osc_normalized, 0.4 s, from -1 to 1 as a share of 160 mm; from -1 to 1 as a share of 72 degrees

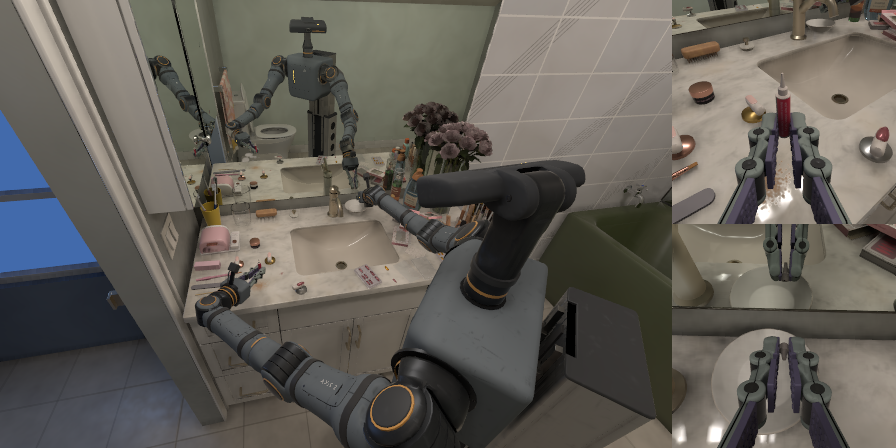R 625 -704 71, 58 -58 -58, -70 -71 0, 7. L 667 -73 100, 17 -95 -26, -98 -17 0, 9. Camera 94 393 865, 40 -67 -62, -84 -54 4

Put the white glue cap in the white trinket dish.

[0.011, 0.018, -0.109, 0.000, 0.000, 0.000, 0.91, 0.000, 0.000, 0.000, 0.000, 0.000, 0.000, 1.00]
